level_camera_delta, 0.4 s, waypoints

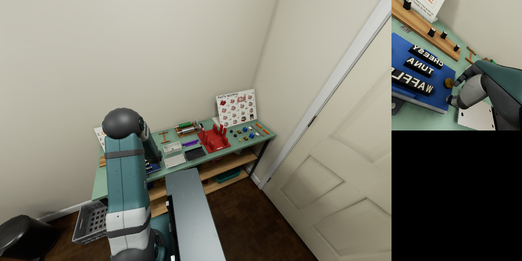R -256 762 536, 0 100 0, -16 0 99, 16, tips 16 26 124, 15 70 125, 6 44 74. Base. Head -105 41. Camera 797, 0 66 75, 100 0 0

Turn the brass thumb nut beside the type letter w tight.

R473500520500495500499t500500500i500498500m500500500 B500500499
